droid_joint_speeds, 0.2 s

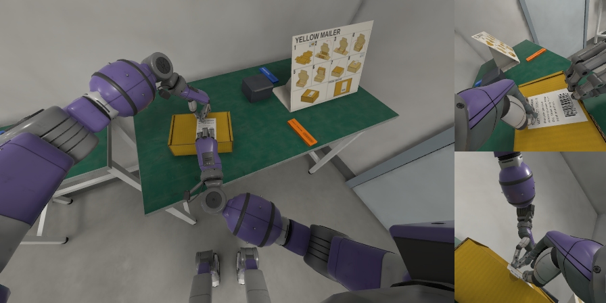R joints 32 12 -63 101 -83 -60 87, 464 52 883, 86 2 -51, 50 9 86, 13, tips 15 33 124, 21 61 126, 4 61 125, -13 61 121. L joints 88 24 -67 60 92 -69 -45, 573 67 870, -14 3 -99, -28 96 7, 0, tips 13 -43 123, 22 -48 125, 4 -50 122, -12 -48 120. Torso joints 447. Base. Head -4 59. Camera 146 -5 1316, 52 -4 -86, -7 -100 0

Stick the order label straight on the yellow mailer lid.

[-0.08, -0.10, 0.34, 0.56, 1.09, -0.06, -1.05, 0.97, -0.001, 0.010, 0.000, 0.000, -0.017, -0.003, 0.000, -0.013, 0.000, 0.000, -0.010, 0.000, 0.03, -0.06, 0.00, -0.05, -0.01, -0.01, 0.02, 1.00, 0.003, -0.012, -0.002, -0.005, 0.015, -0.005, 0.001, 0.008, -0.004, 0.000, 0.000, 0.000, 0.000, 0.000, 0.000, 0.00, 0.00, 0.00]
